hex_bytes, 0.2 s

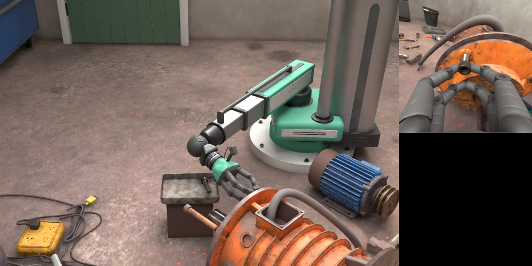R 150 907 1154, 66 27 -70, -64 -29 -71, 18, tips 20 -18 147, 18 16 146, -18 6 143, -18 -6 143. Camera 1184, 0 51 86, 100 1 0

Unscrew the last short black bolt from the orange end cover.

8008008007FE7F87E9D1C7FA7A681080087381F80085A81B8007A681C
